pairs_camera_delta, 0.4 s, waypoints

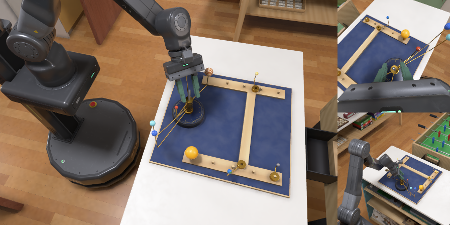R 67 -53 756, 24 87 43, -93 34 -15, 37. Camera 758, -4 -51 -86

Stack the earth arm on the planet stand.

position x=+39 y=+27 z=-53 rotation rx=-0.6 ry=-4.7 rz=-8.3
